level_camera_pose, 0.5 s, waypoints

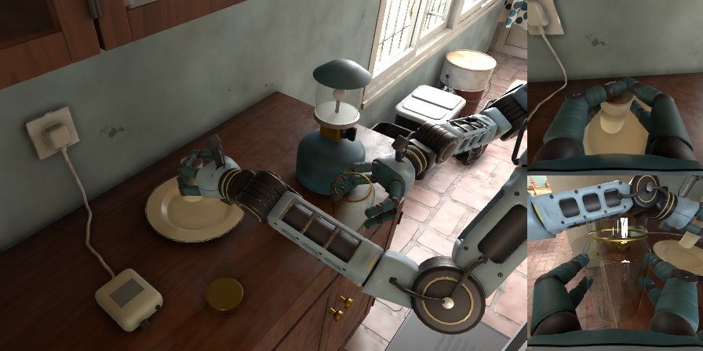R 174 541 557, -79 24 -56, -59 -4 81, 70, tips 19 -41 130, 19 45 131, -19 45 131, -19 -41 131. L -143 531 652, -65 28 70, 73 -1 68, 0, tips 19 16 131, 19 6 120, -19 -27 131, -19 27 132. Camera 661, 0 65 76, 100 -1 0
R544635389421524444441496581070t500500500i500500500m500500500r500500500 L464633413435528570573499568000t500500500i500500500m500500500r500500500

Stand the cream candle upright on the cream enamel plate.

R544635389421524444441496581055t500546486i500433464m500433464r500563466 L464635413434527570573500568000t500499500i500501499m500523493r500477493
